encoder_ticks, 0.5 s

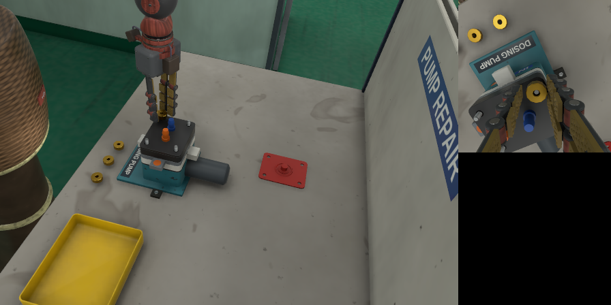R joints 15 16 40 97 0 27 29, 511 -131 152, 0 0 -100, 70 71 0, 32. Torso joints 365. Camera 524 -852 737, 16 69 -71, 99 -13 10
2223,2229,2505,3153,2050,2351,2382,32,365

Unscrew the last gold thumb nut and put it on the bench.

2223,2230,2505,3153,2052,2353,3118,32,365
